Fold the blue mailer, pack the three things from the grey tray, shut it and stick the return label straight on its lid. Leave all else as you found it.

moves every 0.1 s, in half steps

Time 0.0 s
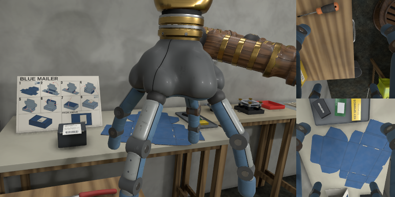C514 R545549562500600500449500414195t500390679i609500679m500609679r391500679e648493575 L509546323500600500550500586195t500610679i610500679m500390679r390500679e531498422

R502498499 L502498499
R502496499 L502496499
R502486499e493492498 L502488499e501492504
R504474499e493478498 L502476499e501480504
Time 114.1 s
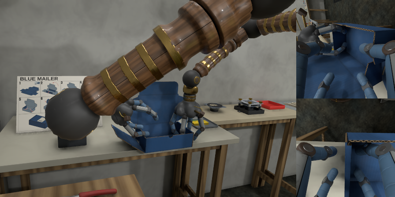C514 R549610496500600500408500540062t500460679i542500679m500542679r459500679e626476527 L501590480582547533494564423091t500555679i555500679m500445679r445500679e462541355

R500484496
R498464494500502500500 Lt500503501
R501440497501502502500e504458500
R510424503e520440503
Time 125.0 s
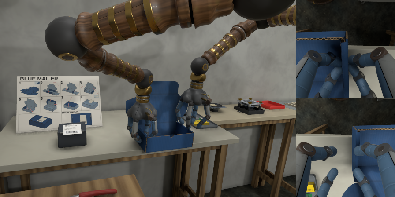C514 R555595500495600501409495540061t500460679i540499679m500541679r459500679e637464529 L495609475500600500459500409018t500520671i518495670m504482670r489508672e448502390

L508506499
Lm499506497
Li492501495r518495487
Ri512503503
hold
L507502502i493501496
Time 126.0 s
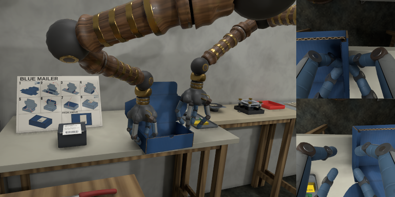C514 R555595500495600501409495540061t500460679i541501678m500541679r459500679e637464529 L495611476500600500459500409017t500520671i517494669m505483669r490509670e449504390

L508500497i492506495m495506496r516491490
L506492498
Ri511503505 L506484500
Ri511503505 L506482500i494503496m498505497
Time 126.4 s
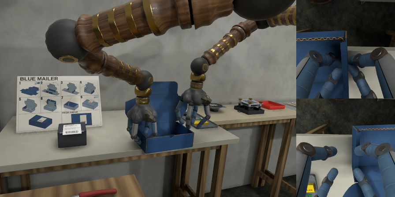C514 R555595500495600501409495540061t500460679i541499678m500541679r459500679e637464529 L495610475500600500459500409015t500519670i515497668m502485668r490507670e448503389

Lt500493498i490503496m498509497r520493489
hold
Li490503495m498509496r520493488
Ri513504504 Lt500493496m498509494r521493486
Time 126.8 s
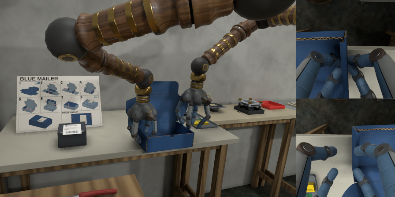C514 R555595500495600501409495540061t500460679i540499679m500541679r459500679e637464529 L495609475500600500459499409013t500518672i514497670m502485669r491507672e448503389

Li490503493
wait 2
Ri514505504
hold
L507500502
L507506502r521493485
hold
L509500501
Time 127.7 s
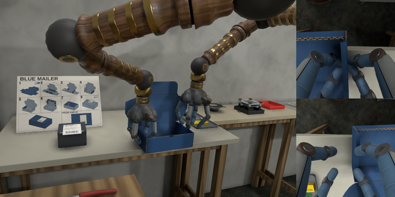C514 R555595500495600501409495540061t500460679i541500679m500541679r459500679e637464529 L495610475500600499459499409013t500518672i514497669m502486669r491507672e448503390

L509498501
hold
Ri514505504 Lt500494496i491502494m499508495r519496487
Lt500497499i496501498m499503498r509497495
L509496501t500501500i501500500m500499500r500499500
Lr499500500
Lt500501499i502500500m500498500r499499499
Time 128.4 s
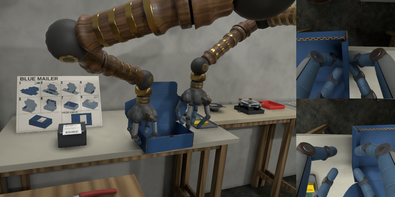C514 R555595500495600501409495540061t500460679i541500679m500541679r459500679e637464529 L495610475500600500459500409017t500521673i515497670m502484670r488509674e448503390

Lt500501499i502500500m500498500r499499499
Lt500502499i504500500m500496500r498498499
Lt500515503i516501505m499484505r480495502
Lt500521505i519502507m499482507r471495504
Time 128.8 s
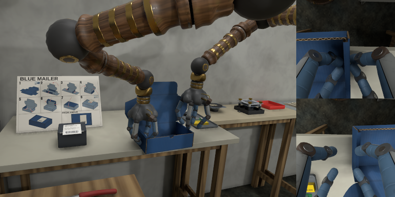C514 R555595500495600501409495540061t500460679i542501679m500541679r459500679e637464529 L495610475500600500458500409028t500526673i521497671m501479670r482508673e448504390

Ri512503504 Lt500519506i517502507m499483507r468494505
Lt500506504i511502505m499489505r486495504
L499498498r498496502
Lt500497500i504501501
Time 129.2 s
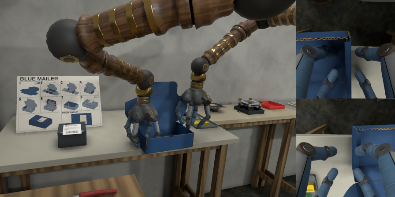C514 R555595500495600501409495540061t500460679i542501679m500541679r459500679e637464529 L496610475500600500458500409061t500542679i538500678m500461678r456501679e448503390

L501498491500496500500m500498501r503499500
L504498482500492500500r502500500
L505478483500492500500e495488491
Ri511503504 L501446491e490466495
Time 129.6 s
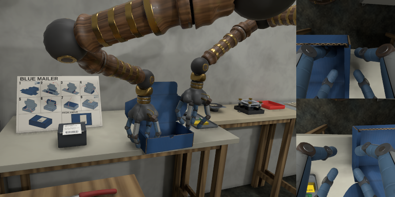C514 R555595500495600501409495540061t500460679i542501679m500541679r459500679e637464529 L496608473500600500463500407061t500541679i540500679m500460679r459500679e448503387

L492426495502500499500
L483426494506500498500
Ri511502504 L473450495506500498500
L464482496506500498500
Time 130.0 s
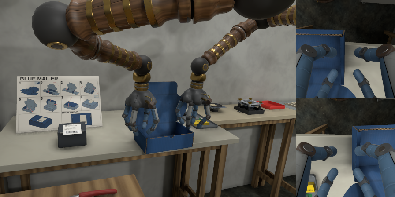C514 R555595500495600501409495540061t500460679i541501679m500541679r459500679e637464529 L492594472501600503463503407061t500541679i541500679m500460679r459500679e444495381

L473506495
Ri511502505 L490516497
L500518500
L502518499e503506509
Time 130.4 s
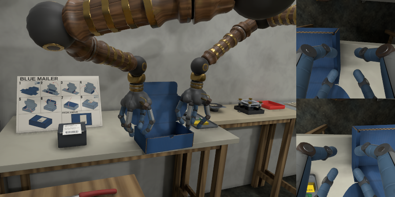C514 R555595500495600501409495540061t500460679i541500679m500541679r459500679e637464529 L489595472502600505463505407061t500541679i540501677m500460679r459500679e444496378

L500520500i501499502
Li502499503
L497512499i503498503m501498501
Ri512501503 L497506499i504498504
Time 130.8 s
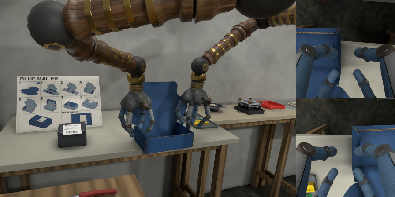C514 R555595500495600501409495541061t500460679i540501680m500541679r459500679e637464529 L489596472503600505463506407061t500541679i539501677m499460678r459500679e444496378

Ri512501503 L499504498i504498504
Ri512501503
Li504498503
Li505498503
Lm500501500
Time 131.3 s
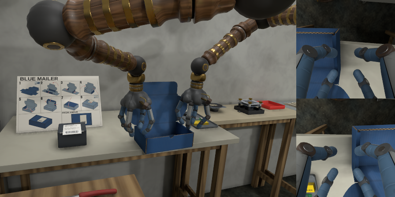C514 R555595500495600501409495541061t500460679i541500679m500541679r459500679e637464529 L489595471503600504463505407062t500541679i539500679m500459679r459500679e444495378

R498508505504496499500 L498506507
R494506517504492499500 L495504517501498502500i506498503
R486506537504490499500 L492506531501496502500
R481506558504492499500i507504503e491506499 L488506547501494504500
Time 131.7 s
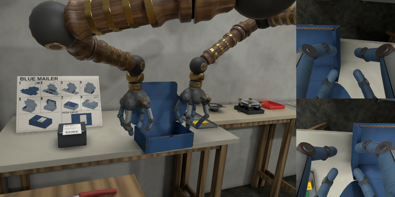C514 R553595503495600500407495535061t500460679i549496681m500541679r459500679e637464529 L488595474504600504464505407061t500541679i543503680m500460679r459500679e444496381

R478508574504496499500i502507502e491506499 L486506561501492504500i501495501
R477510581504496500500i497507500e487514499 L486508565501492504500i500494500
R477510581504494500500i494507500e489520500 L485508563501492504500
R479510580506494498500i493507499e487520499 L485506563503492503500i501494501
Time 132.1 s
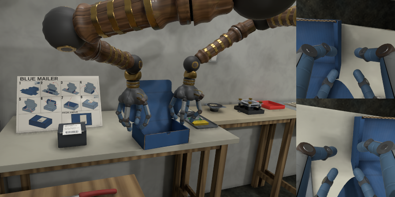C514 R548595519495600499405495530061t500460679i550499681m500541678r459500679e638466529 L484595488503600503469504405061t500541679i542501679m500460679r459500679e447497391

R480508578506496498500i492506499e482522498 L486506561503494503500i501494501e519504551
R480508572506496500500i491506499e482524498 L489506555503494503500
R482506560i492503499e480516497 L490504548504494505500
R489504545504498500500 L494504536501496504500
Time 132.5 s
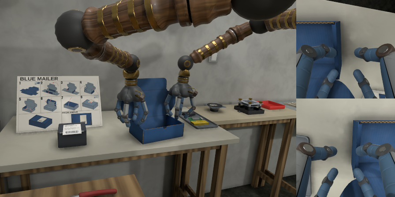C514 R543595534495600500404495527061t500460679i542503679m500541678r459500679e636470529 L481595500503600504473505404061t500541679i541499679m500460679r459500679e450497400

R500480523i495501500 L496490518501496504500
R513444501504500499500i497500500 L503472501i502498501
R543434495503500497500i501497500e535448502 L505454490503500501500i500502500
R580454496500500496500e553456504 L502446482504500499500i499504499
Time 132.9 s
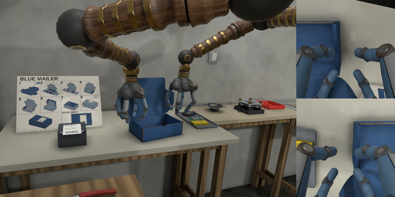C514 R546586537496600501404496526061t500460679i538503679m500541678r459500679e640463529 L480590502502600504474505404061t500541679i543496680m500460679r459500679e450494401

R596480518500504494500i503497499e563476504 L491452476504500494500i498503499
R593500544498510494500e559498504 L480464469503500490500i499502499
R572510569499516496500i501499500e542514504 L470470466504500488500
R552518588499522498500e529530504 L467474463505500485500
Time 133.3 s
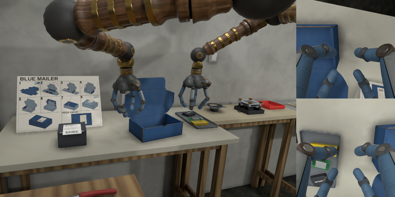C514 R566585546499600501406499533061t500460679i541500678m500541678r460500679e654459530 L477581495508599508475510404061t500541679i541500679m500460679r459500679e446492390

R542520595499526498500e512536504 L464474460507500485500
R540520596499526498500e508540504 L465472457507500485500
R538522592500524500500e500546504 L467472457507500485500
R535528589503522501500e494544502 L468474459507500485500
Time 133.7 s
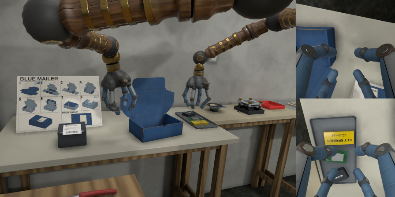C514 R574590567500600499414501550061t500460679i541500679m500541678r460500679e657466530 L469575487519597513476518405061t500541679i541500679m500460679r459500679e442493374

R526548565503516501500e486556503 L466474461505502485500
R514570533502510499500e475566501 L466472461505502485500
R506560511e478548498 L477482472504500488500
L491494486
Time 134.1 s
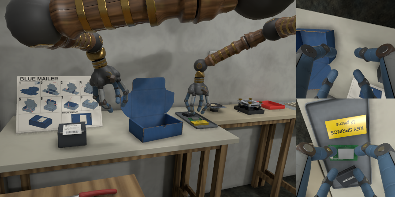C514 R578602577500600499418501558061t500460679i541500679m500541678r460500679e655477530 L462570479530594517478524406061t500541679i541500679m500460679r459500679e442494363

hold
R503500497
hold
hold
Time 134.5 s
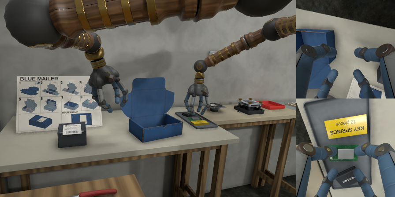C514 R578602577500600500418500557061t500460679i541500679m500541678r460500679e655477530 L462570479530594517478524406061t500541679i541500679m500460679r459500679e442494363

R499518498500502500500t500499500m500501500r499500500
R499538498
R501538497501502502500
R504528499
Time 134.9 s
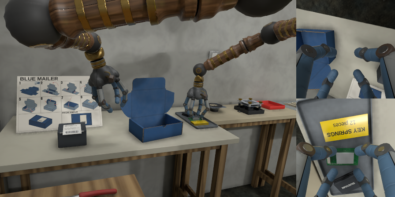C514 R577608577500600500419500558063t500459679i541500679m500541679r459500679e654482530 L462570479530594517478524406061t500541679i541500679m500460679r459500679e442494363

R504522499
R501518497
R501510497e483514500
Re483504500
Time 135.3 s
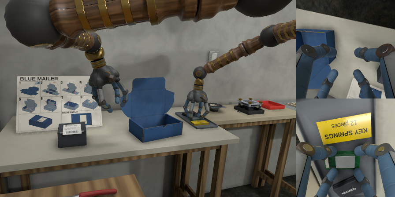C514 R577612577500600500419499559063t500459679i541500679m500541679r459500679e653484530 L462570479530594517478524406061t500541679i541500679m500460679r459500679e442494363

Ri501500500
hold
Rt500502500i498500500m500498500r502500500
Rt500505500i496500500m500496500r504500500
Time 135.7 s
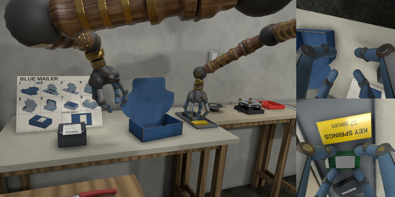C514 R577612577500600500419499559062t500459679i541500678m500541679r459500678e652484530 L462570479530594517478524406061t500541679i541500679m500460679r459500679e442494363

hold
Rt500505500i496500500m500496500r504500500
Rt500499500i496500500m500496500r504500500
Rt500499500i496500501m500496501
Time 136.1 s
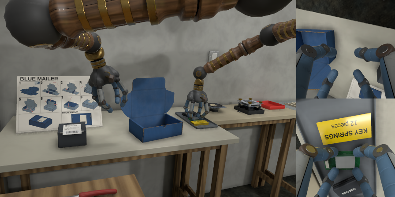C514 R577612577500600500419499559054t500462679i536500679m500536679r463500679e652484530 L462570479530594517478524406061t500541679i541500679m500460679r459500679e442494363

Ri496500500m500496500r499500500
Rt500502500i499500500m500499500r501500500
Rt500506498i493500497m501493497r508500497
Rt500511496i487500494m501487494r515500494
R504502499t500513494i483500492m501483492r518500492
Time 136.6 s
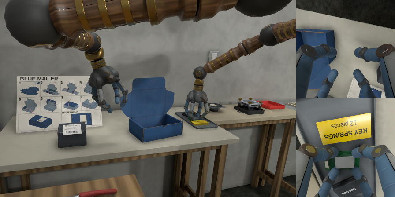C514 R577612577500600500419499559050t500464679i533499678m499533678r464501678e652484530 L462570479530594517478524406061t500541679i541500679m500460679r459500679e442494363

Ri484501493r517499493
hold
R502500499500500500500i486504494r516496494
R502498499m501486494
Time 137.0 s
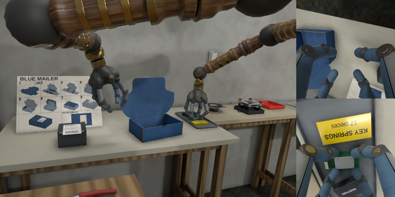C514 R577612577500600500419500559047t500465678i532498677m499532677r465502678e652484530 L462570479530594517478524406061t500541679i541500679m500460679r459500679e442494363

R502482499i486505494r516495494
R502462499
R504434499
R503420497e508452504
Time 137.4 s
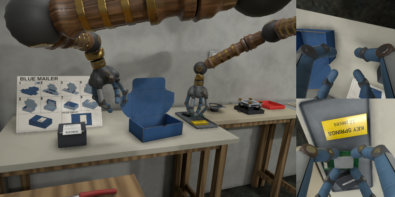C514 R578602577500600501419499559045t500467677i532498677m498532677r466502677e655479530 L462570479530594517478524406061t500541679i541500679m500460679r459500679e442494363

R503444497t500508497i486506494m504487494r515495494e499470503
R501480497
hold
hold
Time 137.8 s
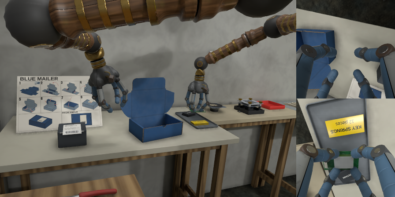C514 R578598577500600500419500559045t500467677i531498677m498532677r466501678e656474531 L462570479530594517478524406061t500541679i541500679m500460679r459500679e442494363

hold
Ri486507493m505487494r515494493
hold
R504496499
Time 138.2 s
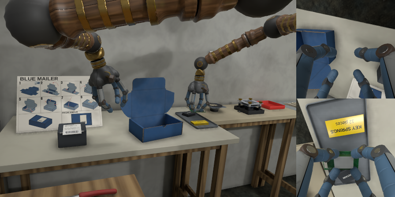C514 R578598577500600500419500559045t500467677i531498677m498532677r466501677e656474531 L462570479530594517478524406061t500541679i541500679m500460679r459500679e442494363

Ri486508494m506487494
hold
hold
R493466470500494500500
R487434443500486500500
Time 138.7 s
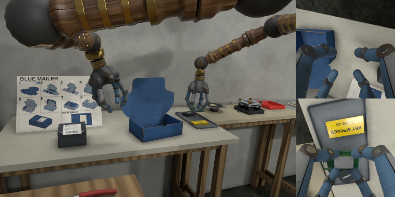C514 R577595574500600500418500557045t500467677i532499677m498532677r466501677e657472531 L462570479530594517478524406061t500541679i541500679m500460679r459500679e442494363

R483430425500482500500i486509493m507487494r515493493e506444498
R479448414500480500500e495454498
R474470407500478500500e489470498
R474486405497476499500e480484499
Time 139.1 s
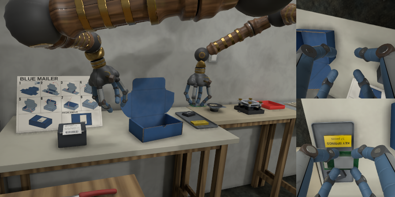C514 R572584557499600501410499544045t500467677i532499677m498532677r466501677e659459530 L462570479530594517478524406061t500541679i541500679m500460679r459500679e442494363

R469496405497476499500e474490499
R462496408500478500500e461496499
R449498414500482500500m508487494r515492493e451502499
R434498426501488502500e435512498
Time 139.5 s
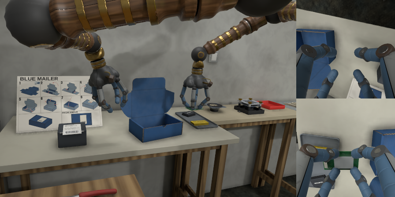C514 R563583537500600501404499529045t500467677i532499677m498532677r466501677e651456529 L462570479530594517478524406061t500541679i541500679m500460679r459500679e442494363

R420500444501492502500e426514495
R412502458501496502500e416520493
R408500466503498501500i486510493m509487494e415522489
R408500470503500503500e413524485
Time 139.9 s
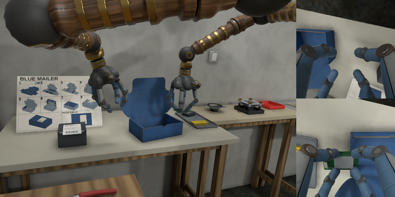C514 R543584527499600502403498525045t500467677i532499677m498532677r466501677e634459528 L462570479530594517478524406061t500541679i541500679m500460679r459500679e442494363

R409504472e417528482
R416512474503500503500e418534479
R439536484e434546482
R463560499e455560487
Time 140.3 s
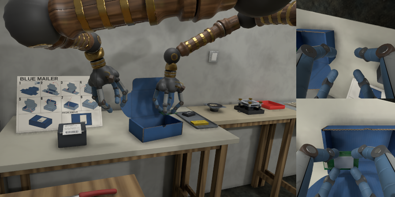C514 R525588522498600504403497525045t500467677i532499677m498532677r466501677e617465524 L462570479530594517478524406061t500541679i541500679m500460679r459500679e442494363

R487570505e473562491
R500570504e478554491
R503568503
R503562501
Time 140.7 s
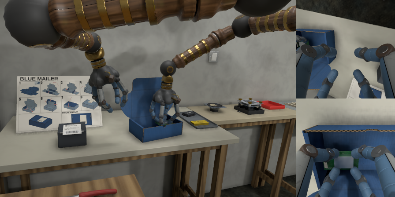C514 R522604523498600504403497525045t500467677i532499677m498532677r466501677e613477522 L462570479530594517478524406061t500541679i541500679m500460679r459500679e442494363

R504550499
R504534499m510487494r515491493
R503518501
R504504499
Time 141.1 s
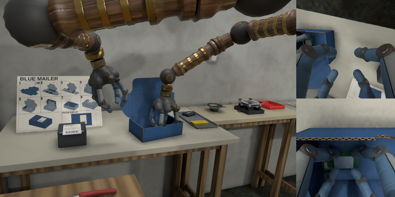C514 R522612523498600504403497525045t500467677i532499677m499532677r466501677e612484521 L462570479530594517478524406061t500541679i541500679m500460679r459500679e442494363

hold
hold
Rt500506497i489507495m507490496r511496495
R502498499t500502499i496503499m503497499r504498499
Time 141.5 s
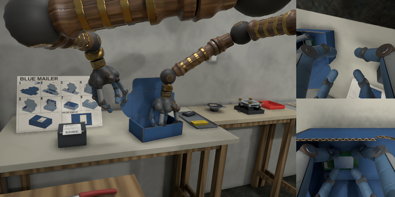C514 R522612523498600504403496525045t500467677i532499677m499532677r466501677e612484521 L462570479530594517478524406061t500541679i541500679m500460679r459500679e442494363

Rt500499500i501500500m500501500r499500500e492502496
Rt500498500i501500500m500501500r499499500
Rt500498500i502501500m501501500r498499500
Rt500498500i502501500m501502500r498499500
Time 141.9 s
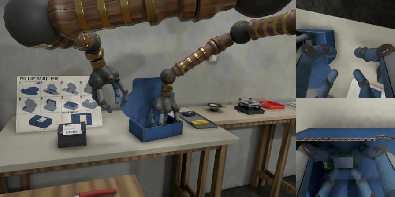C514 R522612523497600504403496525049t500464678i534499678m498534678r464501678e611483521 L462570479530594517478524406061t500541679i541500679m500460679r459500679e442494363

Rt500497500i503501500m500503500r497499500
Ri503500500
Rr499500500
hold
Ri502500500m500502500
Rt500499500i503500500m501503500r499500500
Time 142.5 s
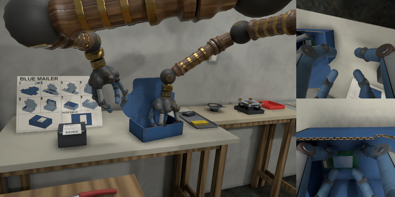C514 R522612523497600504403496525056t500461678i538499678m498537678r461501678e611483521 L462570479530594517478524406061t500541679i541500679m500460679r459500679e442494363

R504494499t500498501i503501501m501504501r498499501
R504470499
R502444499e501468504
R503422501i501500500r499500500e511452507
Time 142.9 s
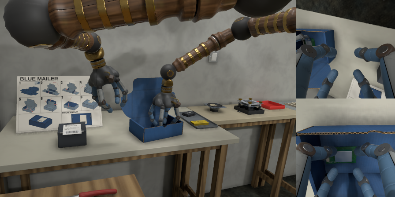C514 R522604523497600505403496525061t500459679i540500679m499540679r460500679e613478522 L462570479530594517478524406061t500541679i541500679m500460679r459500679e442494363

R506408498t500499500i501500500e516446509
R521408492e522442509
R538418492m501501500e538442511
R568450505497500499500e558464517
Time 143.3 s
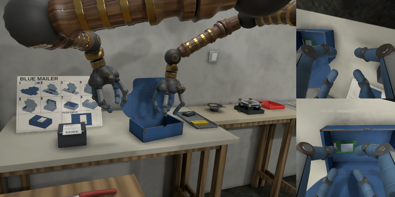C514 R528586522497600505403496525062t500459679i541500679m500541679r459500679e619464524 L462570479530594517478524406061t500541679i541500679m500460679r459500679e442494363

R592476524497500497500e573476520
R604494532495500498500e580490520
R602496533495500498500e583492516
R600498535495502498500e577494512
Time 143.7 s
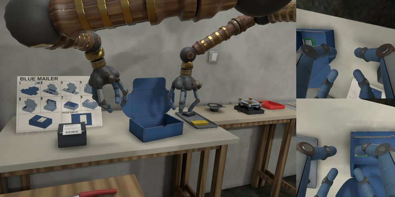C514 R550584529498600502403498525063t500459679i541500679m500541679r459500679e638459528 L462570479530594517478524406061t500541679i541500679m500460679r459500679e442494363

R594496542497504497500e576494508
R580498560497510499500e564504506
R563504577497516499500e546512504
R542510591499520498500
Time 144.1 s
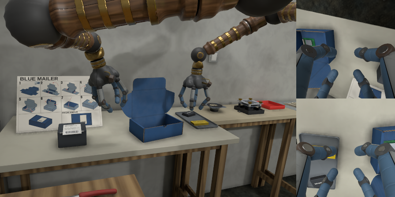C514 R565584543499600500406499534063t500459679i541500679m500541679r459500679e653457530 L462570479530594517478524406061t500541679i541500679m500460679r459500679e442494363

R524512600499524498500
R517512603500526500500e495538504 L502498499
R511510600502526499500e482536502
R511510600502526499500e475538501
